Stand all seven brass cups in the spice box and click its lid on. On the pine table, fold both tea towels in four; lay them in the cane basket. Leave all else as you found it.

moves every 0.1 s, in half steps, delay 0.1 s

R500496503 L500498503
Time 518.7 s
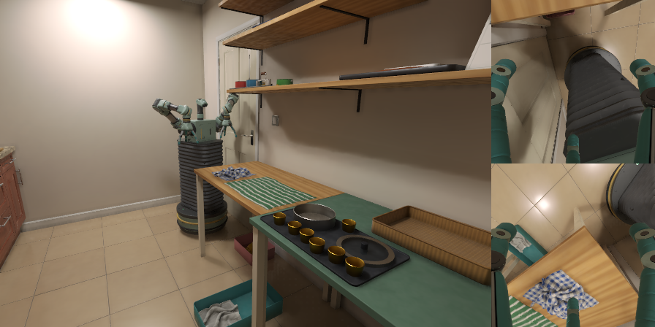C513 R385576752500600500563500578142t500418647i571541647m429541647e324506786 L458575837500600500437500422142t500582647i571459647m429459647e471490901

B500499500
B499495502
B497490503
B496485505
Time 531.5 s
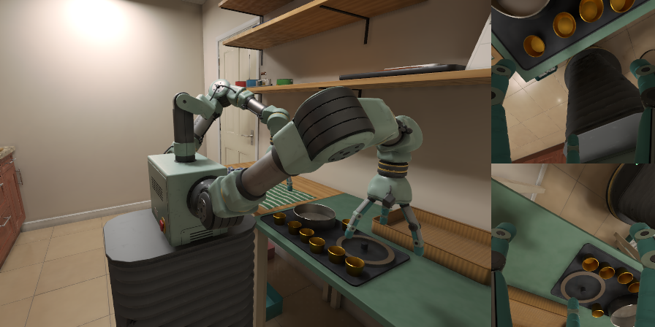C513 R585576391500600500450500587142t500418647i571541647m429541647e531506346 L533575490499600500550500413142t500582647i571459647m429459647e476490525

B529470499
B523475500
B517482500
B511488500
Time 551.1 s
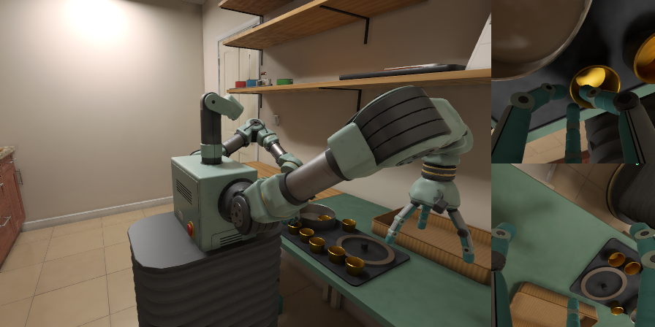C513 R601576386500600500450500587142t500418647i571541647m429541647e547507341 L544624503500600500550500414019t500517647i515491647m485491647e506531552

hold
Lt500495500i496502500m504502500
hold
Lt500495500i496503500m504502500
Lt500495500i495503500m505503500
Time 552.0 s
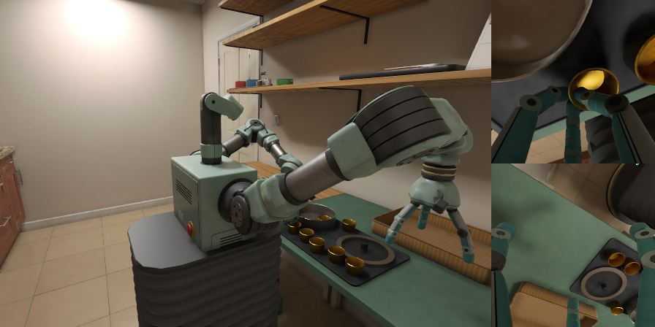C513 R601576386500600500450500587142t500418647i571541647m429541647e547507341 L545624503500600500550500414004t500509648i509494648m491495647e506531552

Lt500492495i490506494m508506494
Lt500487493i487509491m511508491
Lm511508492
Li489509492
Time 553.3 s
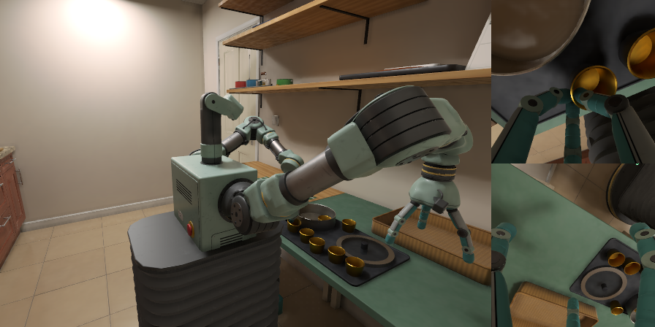C513 R601576386500600500450500587142t500418647i571541647m429541647e547506341 L545618503500600500550500414000t500509647i506496646m494496645e504526551

L497434501
L497434501
L501442503500504500500i491510493m509509493
L507456505500510500500
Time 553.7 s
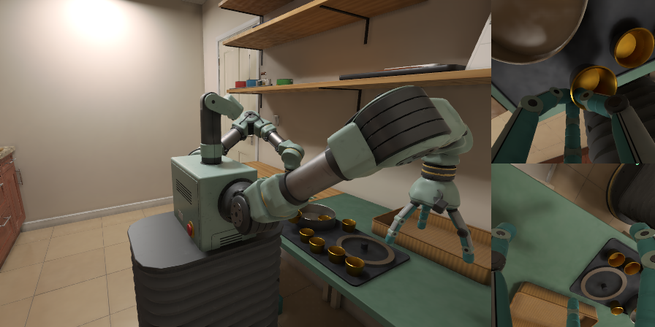C513 R601576386500600500450500587142t500418647i571541647m429541647e547506341 L545607503500600500550500413000t500509647i506496646m494496645e500520551

L514472508500518500500
L520486510500524500500
L523494512500528500500
L523498512500530500500
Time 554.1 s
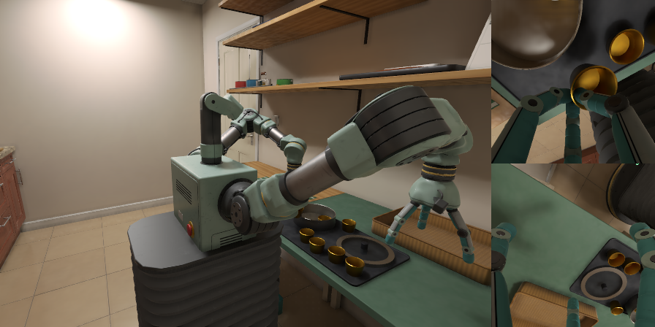C513 R601576386500600500450500587142t500418647i571541647m429541647e547507341 L548604505500600500539500408000t500509647i507496646m494496645e500519550

L525498513500530500500
L523498512500530500500t500488493m508509494
L525498513501530498500
L525498513501530498500
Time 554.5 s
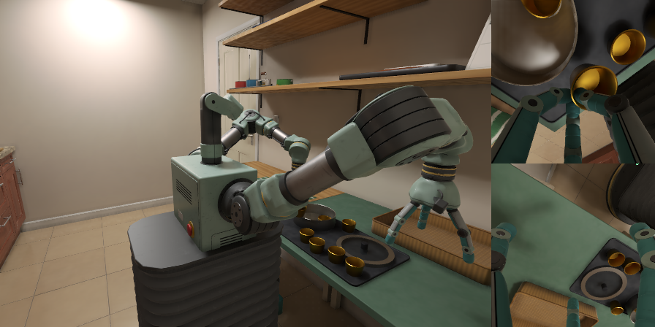C513 R601576386500600500450500587142t500418647i571541647m429541647e547506341 L553604507500600500521500402000t500509647i506496646m494496645e502520549

L524498514501530498500
L522498514500530500500
L523498512500530500500t500487493i492510494
L523498512500530500500
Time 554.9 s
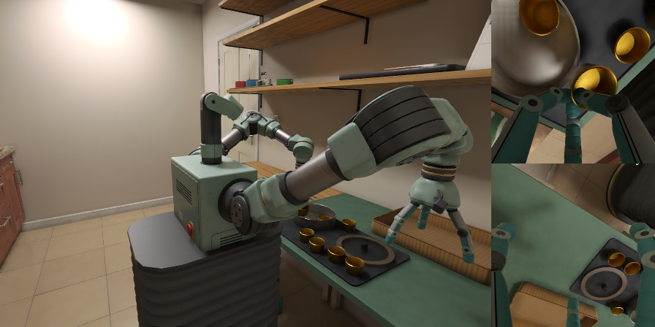C513 R601576386500600500450500587142t500418647i571541647m429541647e547506341 L557604509500600500503500400000t500509647i507496646m494496645e504522549

L525496513500530500500
L525496513500530500500
L525498513500530500500
L523498512499530497500
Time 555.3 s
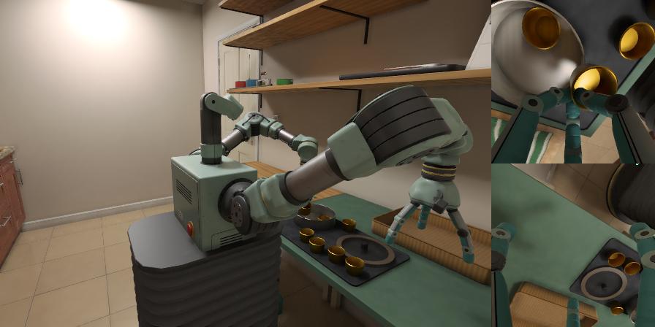C513 R601576386500600500450500587142t500418647i571541647m429541647e547506341 L562604511500600500485500401000t500509647i507496646m494496645e506523547

L523498512499530497500m507509495
L525496513501530498500
L525496513500530500500
L525498513500530500500
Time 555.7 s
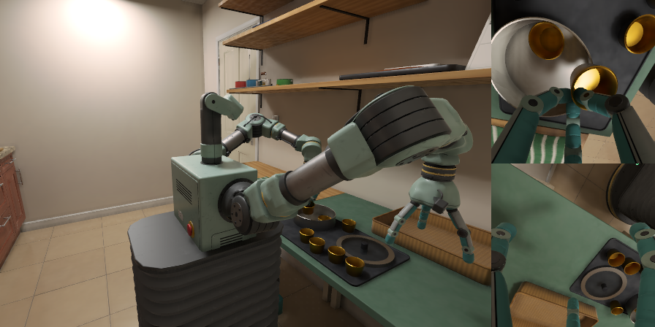C513 R601576386500600500450500587142t500418647i571541647m429541647e547506341 L567604513500600500467500406000t500509647i507496646m494496646e508524546

L521500513500528500500
L517502511500524500500
L512504507500518500500
L507508505500512500500
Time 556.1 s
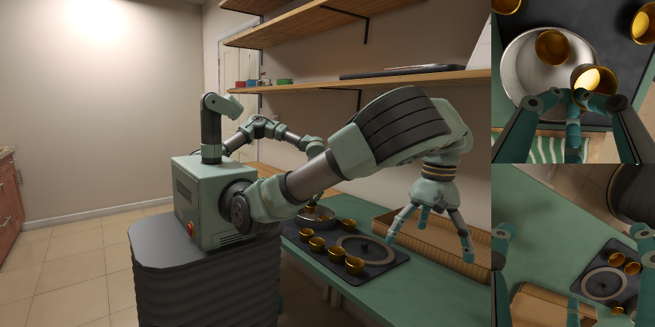C513 R601576386500600500450500587142t500418647i571541647m429541647e547506341 L571605515500600500453500412000t500509647i507496646m494496646e510526545

L503510503
L499512502i493510494m506509494
hold
hold
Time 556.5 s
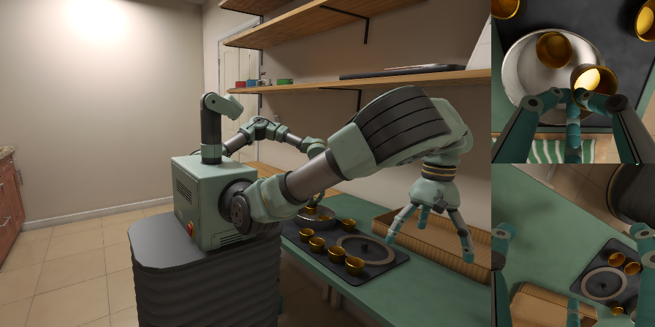C513 R601576386500600500450500587142t500418647i571541647m429541647e547506341 L572607515500600500451500413000t500509647i507496646m494496646e511528545

L497500501
hold
L497498501
hold
L497500501
L497502501t500486492i494510495m505510495
L498508499
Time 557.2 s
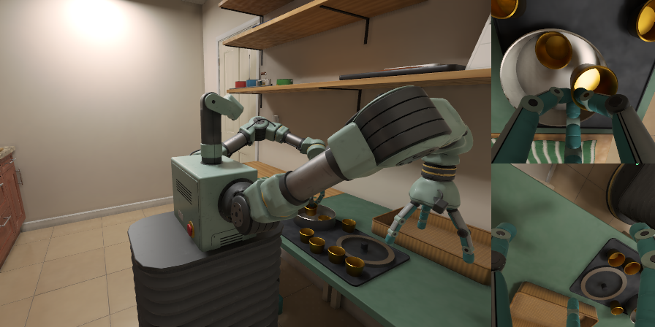C513 R601576386500600500450500587142t500418647i571541647m429541647e547506341 L572607515500600500451500413000t500509647i507496646m494496645e511528545

L498512499
L500516500
L500518500501500498500
L500522500
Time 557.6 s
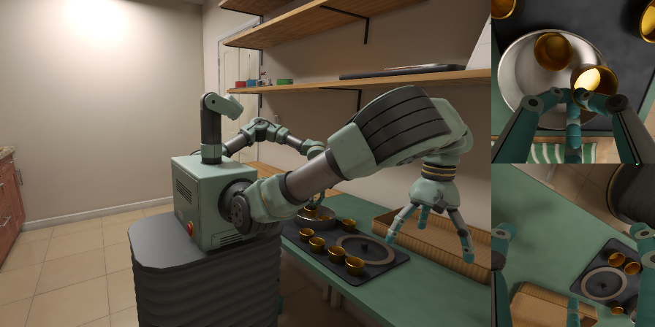C513 R601576386500600500450500587142t500418647i571541647m429541647e547506341 L572610515500600500451500413000t500509647i507496646m493496645e512530545

L498522499
L498524499
L497522501
L497522501
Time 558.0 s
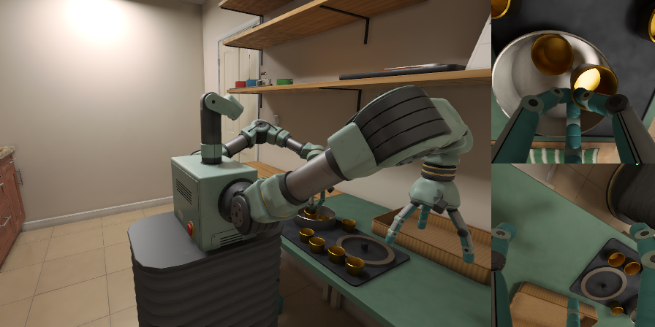C513 R601576386500600500450500587142t500418647i571541647m429541647e547506341 L572614515500600500451500413000t500509647i507496646m493496645e513532546

L497522501
L497522501
L497522501
L497520501
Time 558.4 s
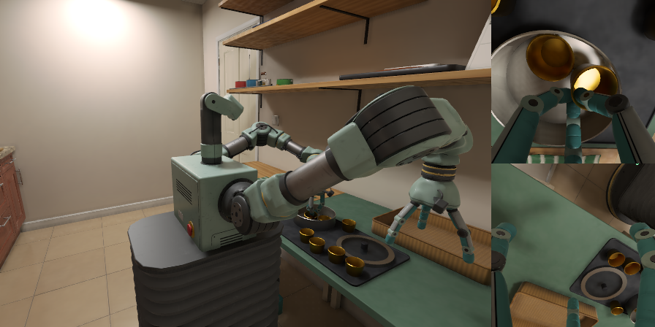C513 R601576386500600500450500587142t500418647i571541647m429541647e547506341 L572619515500600500451500413000t500509647i507496646m493496645e513535546

L496518498
L496514498
L495510496
L495508496
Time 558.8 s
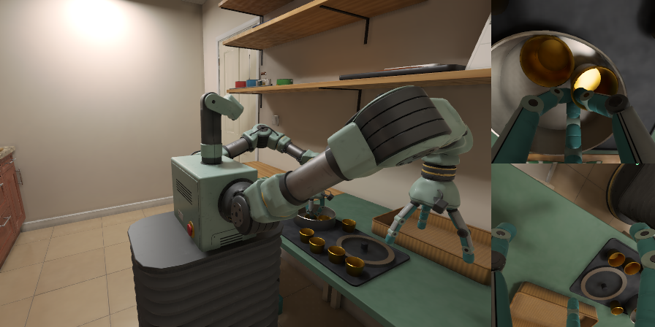C513 R601576386500600500450500587142t500418647i571541647m429541647e547506341 L572622515500600500451500413000t500509647i507496646m493496646e514537546

L495506496
hold
hold
hold
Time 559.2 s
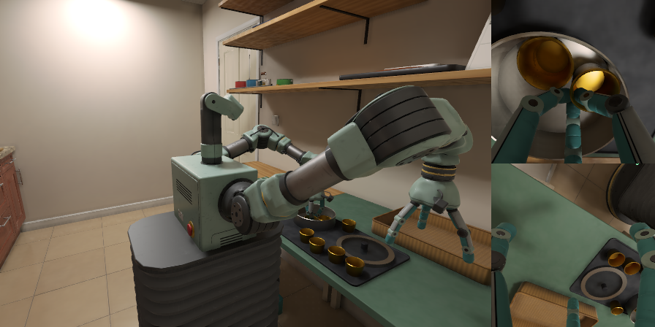C513 R601576386500600500450500587142t500418647i571541647m429541647e547506341 L572623515501600500451501413000t500509646i507496646m493496646e514537546

L497498501
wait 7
Lt500490494i495506496m504506497
Lt500497499i499502499m501502499
Lt500501500i501500500m499500500
Lt500502500i502499500m498499500
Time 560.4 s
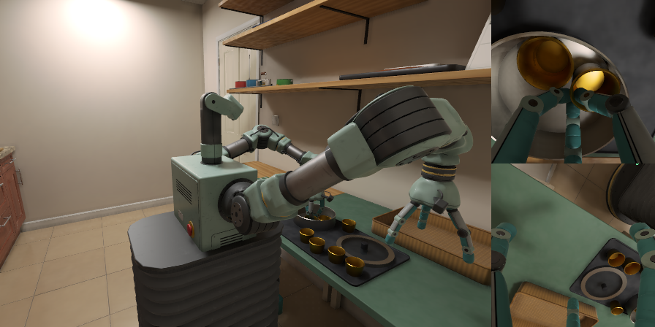C513 R601576386500600500450500587142t500418647i571541647m429541647e547506341 L572623515500600500451500413001t500510647i507495646m493495646e514537546

Lt500503500i503499500m497499500
Lt500503500i504499500m497499500
Li504499500m497499500
Li505499501
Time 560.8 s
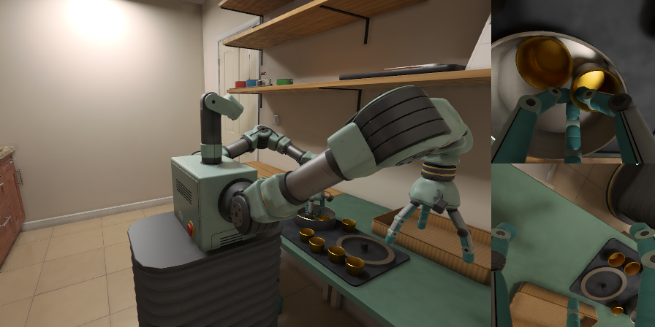C513 R601576386500600500450500587142t500418647i571541647m429541647e547506341 L572623515500600500451500413007t500513647i508494646m490494646e514537546

Li505499501m499500500
Li505499501
hold
hold
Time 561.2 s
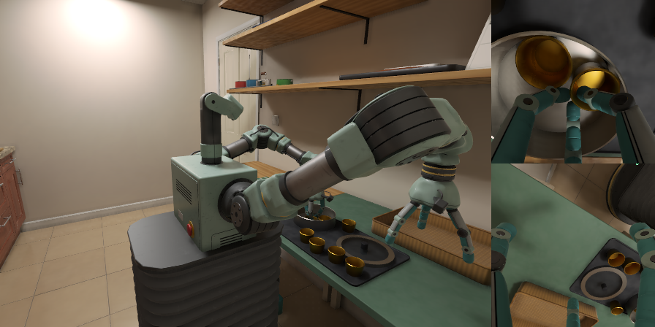C513 R601576386500600500450500587142t500418647i571541647m429541647e547506341 L572623515501600500451500413009t500514647i510493645m489494646e514537546

Li505500502
L498494499t500503500i509498502m497498500
L496486498i510497502
L496474498t500503500i510497502
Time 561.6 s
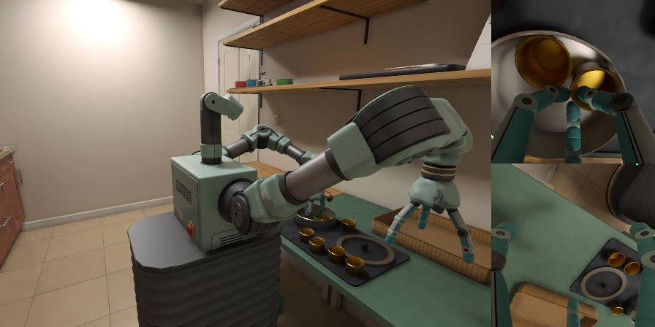C513 R601576386500600500450500587142t500418647i571541647m429541647e547507341 L572623515501600500451500413013t500515647i512492646m488493646e514537546

L496460498i508498502m498499501
L494450493
L487450479i500501500
L479460461i496501499
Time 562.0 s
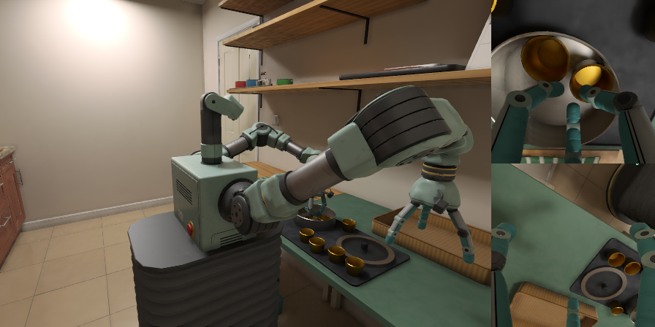C513 R601576386500600500450500587142t500418647i571541647m429541647e547507341 L572616514501600500451500413022t500517647i520490648m485492647e513532546

L473478441i495501499
L468492426i496501499
L465500418
L463502417
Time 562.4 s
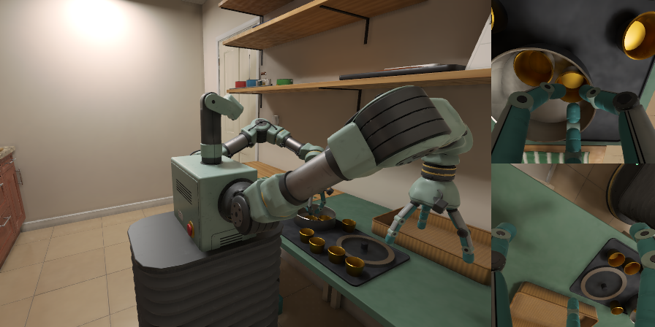C513 R601576386500600500450500587142t500418647i571541647m429541647e547506341 L568613504501600500451501413019t500517647i516491647m485492647e514529542

L462504419
L466508425
L474522444
L483536463
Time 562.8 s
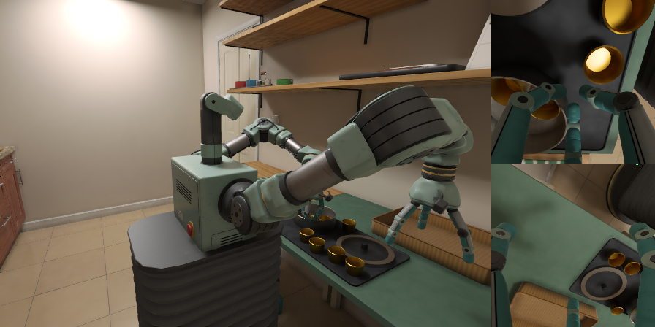C513 R601576386500600500450500587142t500418647i571541647m429541647e547506341 L562614490501600501451501413019t500517647i516491647m485492647e517529537

L490544483
L494544493
L496536500
L497526501
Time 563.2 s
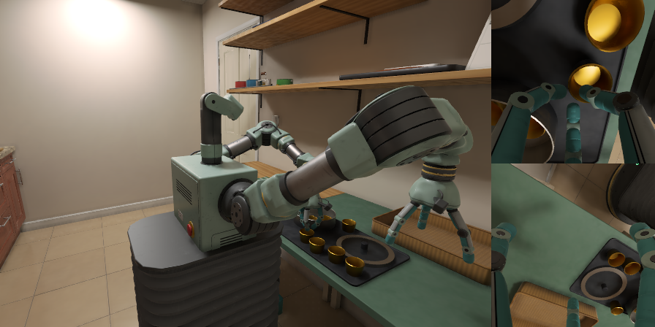C513 R601576386500600500450500587142t500418647i571541647m429541647e547506341 L560622486500600500451500413019t500517647i516491647m485492647e520534536

L497512501
hold
hold
L497498501
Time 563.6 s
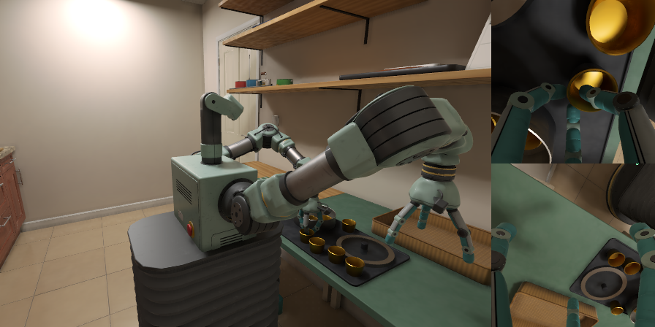C513 R601576386500600500450500587142t500418647i571541647m429541647e547506341 L560624486500600500451500413019t500517647i516491647m485492647e521535536

hold
Lt500494500i496502500m505503500
L498496504
L500494504t500494500i496502500m505503500
Lt500494500i495503500m506503500
Lt500494500i495503500m506503500
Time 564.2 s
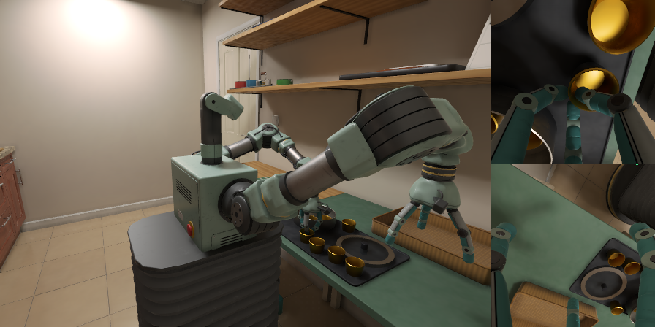C513 R601576386500600500450500587142t500418647i571541647m429541647e547506341 L561624487500600500451500413008t500511647i512493647m490494647e520535537

L497496501t500496500i495503500
Lt500497498i497502498m504503497
Lt500493495i493505494m509506493
Lt500488493i489508492m513509490
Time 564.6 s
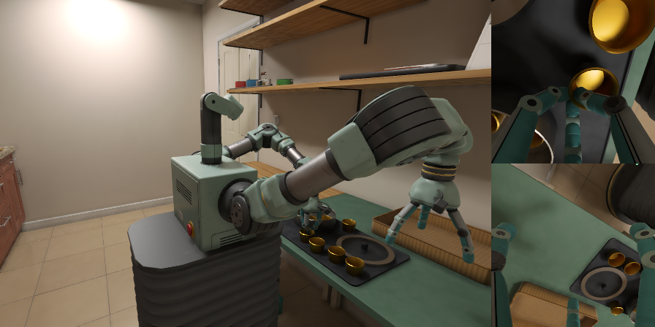C513 R601576386500600500450500587142t500418647i571541647m429541647e547506341 L561624487500600500451500413002t500509647i508495646m493495647e520535537

Lt500488493i489508492m513509491
Li490507494
Lm512509492
Li491508494m511510492
hold
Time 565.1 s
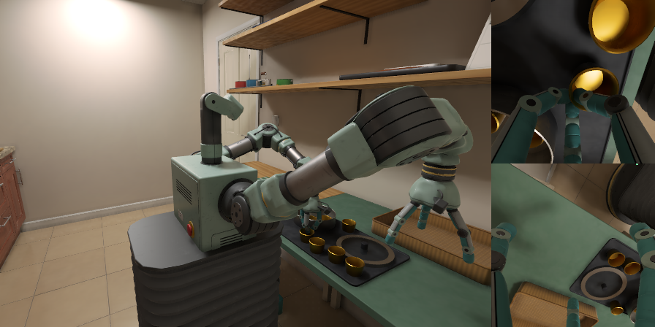C513 R601576386500600500450500587142t500418647i571541647m429541647e547506341 L561624487500600500451500413000t500508646i507495645m494495646e520535537

hold
L497490501
L497482501
L497470501
L496460500
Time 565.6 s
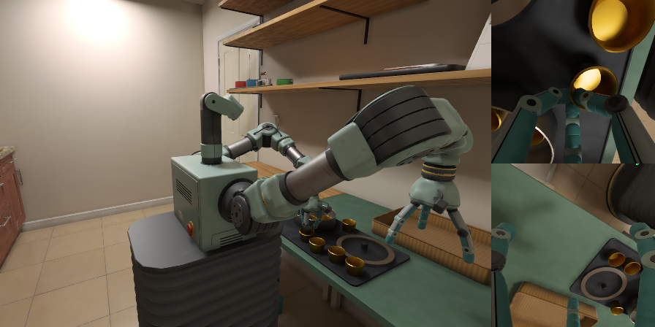C513 R601576386500600500450500587142t500418647i571541647m429541647e547506341 L561622487500600500451500413000t500508646i507495645m494496646e520533537

L497448501i492508495m511511492
L497438501
L498434499499500502500
L497434501499502502500
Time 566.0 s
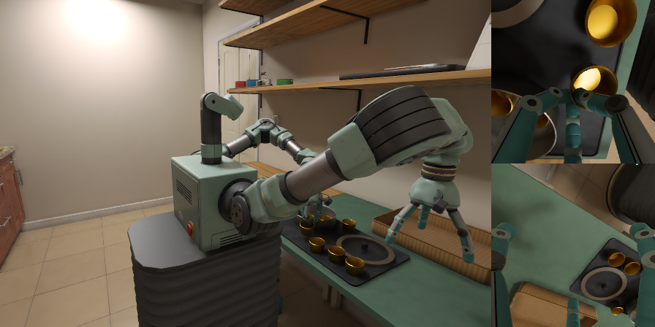C513 R601576386500600500450500587142t500418647i571541647m429541647e547506341 L561612487500600500451500413000t500509647i507496646m494496646e517528537

L498444506499506502500
L501456513500512500500
L503472523500518500500i493508495m510511492
L502486531500524500500
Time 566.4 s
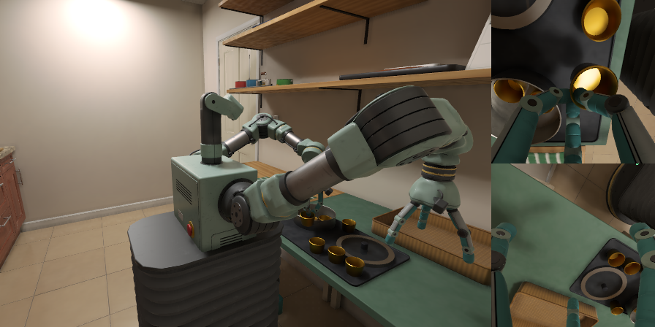C513 R601576386500600500450500587142t500418647i571541647m429541647e547506341 L561604489500600500446500416000t500509647i507496646m494496646e515523537

L503494534500528500500
L504498536500530500500
L504498536500530500500
L504498536500530500500
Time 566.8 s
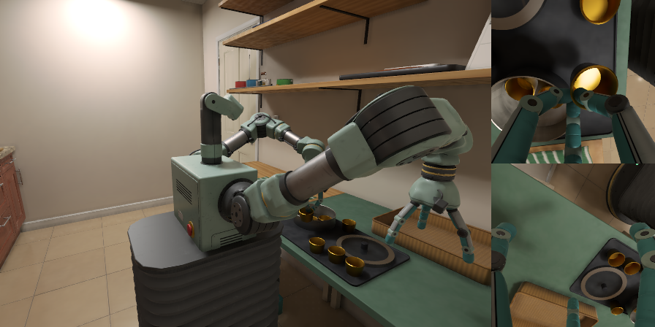C513 R601576386500600500450500587142t500418647i571541647m429541647e547506341 L563604495500600500432500427000t500509647i507496645m494496646e513524540

L505498535500530500500
L505498535500530500500t500487493i494508495
L504498536500530500500
L504498536501530498500
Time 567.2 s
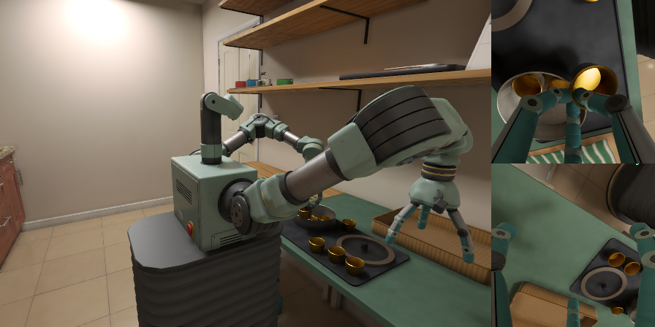C513 R601576386500600500450500587142t500418647i571541647m429541647e547506341 L564604501499600500420499440000t500509647i507496645m494496646e511524543

L504498536501530498500
L505496535500530500500i495507495m509512492
L504496536500530500500
L504498536500530500500
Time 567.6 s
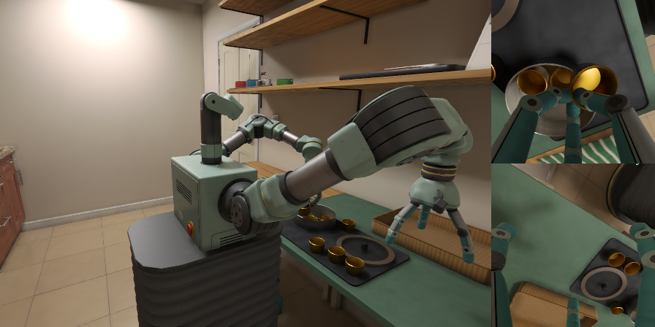C513 R601576386500600500450500587142t500418647i571541647m429541647e547506341 L565604507500600500410500456000t500509647i507496645m494497646e509525545

L503498536500530500500
L504498536500530500500
L505496535500530500500
L505498535500530500500i496507497
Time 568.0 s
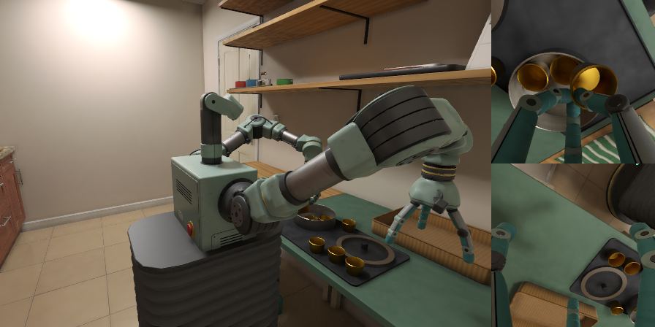C513 R601576386500600500450500587142t500418647i571541647m429541647e547506341 L566604513499600500404499473000t500509647i507496645m494497646e507526548

L505498535500530500500
L503498536500530500500e496500505
L501498533501526498500e494488498
L500498530501520498500e495480491
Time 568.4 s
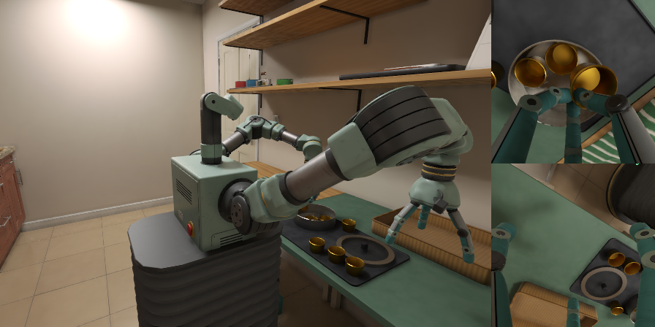C513 R601576386500600500450500587142t500418647i571541647m429541647e547506341 L567604519499600500400499490000t500509647i507496645m494497646e506526549

L500498520501514498500e498484490
hold
hold
hold
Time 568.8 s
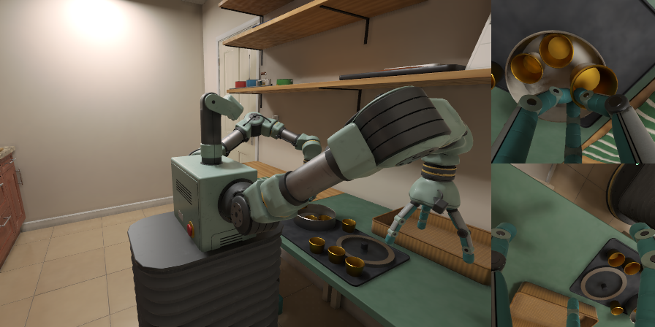C513 R601576386500600500450500587142t500418647i571541647m429541647e547507341 L568604522500600500400500497000t500509647i507496645m494497646e506523548

L497502501500496500500
L497504503500492500500
L498508504500488500500
L500510506500484500500t499486493i497508497m508511493
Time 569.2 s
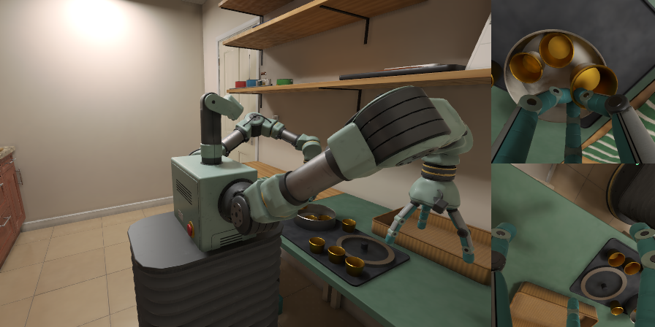C513 R601576386500600500450500587142t500418647i571541647m429541647e547507341 L568605522500600500400500493000t500509647i507496645m494497646e506524548

L500512506500484500500
L500514506500484500500
L498518506498488499500
L497522503498490499500
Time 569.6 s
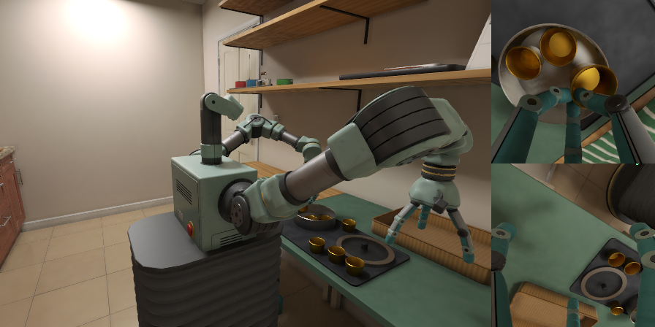C513 R601576386500600500450500587142t500418647i571541647m429541647e547507341 L568608523500600500401500484000t500509647i507496646m494497646e506526548

L497522503
L497518501
L497510501
hold
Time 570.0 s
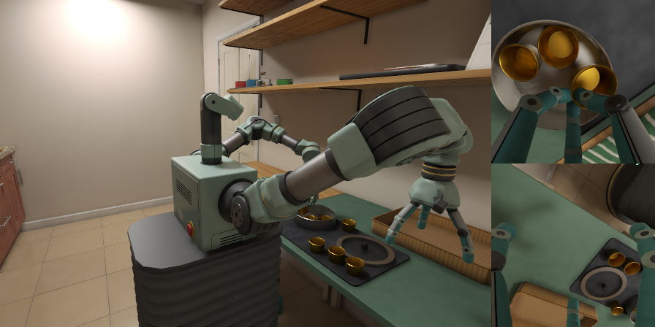C513 R601576386500600500450500587142t500418647i571541647m429541647e547507341 L568612523500600499402500481000t500509647i507496646m494497646e507528549

hold
hold
L497500501t499486492
L497504501
L497508501
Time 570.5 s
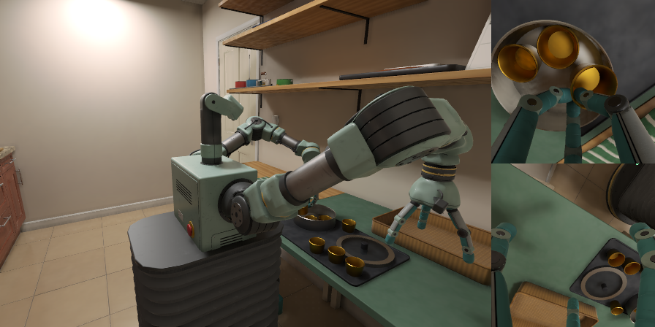C513 R601576386500600500450500587142t500418647i571541647m429541647e547507341 L568612523500600499402500481000t500509647i507496646m494497646e507528549

L497512501
L496514498
L496518498
L497518501503502499500
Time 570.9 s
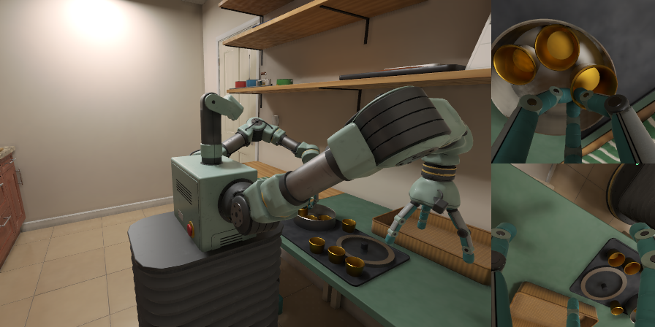C513 R601576386500600500450500587142t500418647i571541647m429541647e547507341 L568615523500600499402500481000t500509647i507496646m494497646e508530550

L497520501
L497518501
L496520498
L496518500
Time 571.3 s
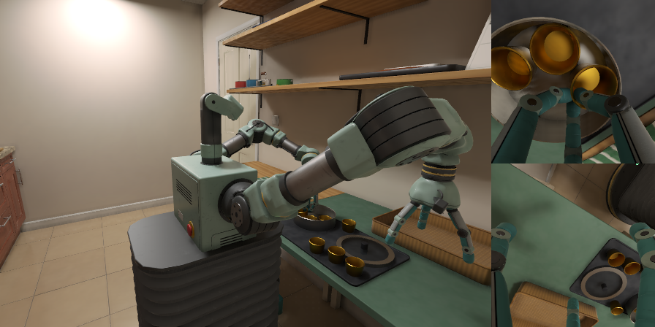C513 R601576386500600500450500587142t500418647i571541647m429541647e547507341 L568619523500600501402500482000t500509647i507496646m494497646e509532550

L496518500
L496514500t499485491
L494512500
L494508500
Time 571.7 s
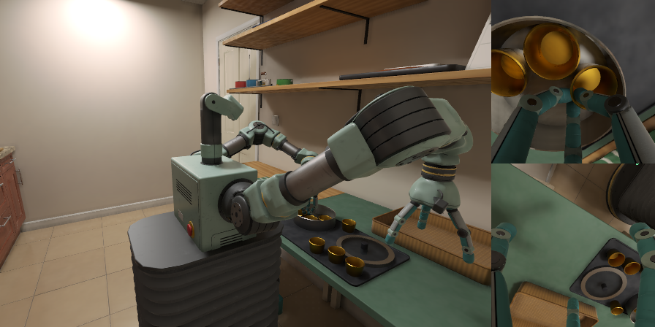C513 R601576386500600500450500587142t500418647i571541647m429541647e547507341 L568622523500600501402501482000t500509647i507496646m494496646e509534550

L493506501
hold
hold
hold
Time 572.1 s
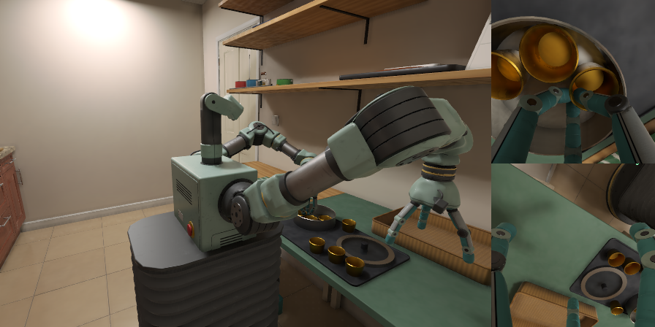C513 R601576386500600500450500587142t500418647i571541647m429541647e547507341 L568623523500600501402500482000t500509646i507496646m494496646e509534550

hold
Lt500493496i498504498m504506497
Lt500501500i500501500m500501500
Lt500502500i501499500m499499500
Lt500502500i503499500m498499500
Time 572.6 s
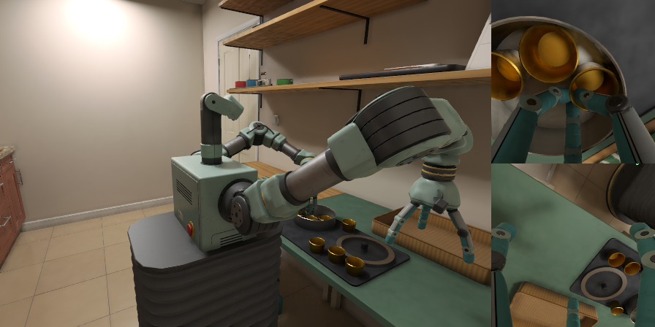C513 R601576386500600500450500587142t500418647i571541647m429541647e547507341 L568623523500600501402500482002t500510647i508495646m493495647e509534550

Lt500503500i504499500m497499500
Li504499500m497499500
L498498499
hold
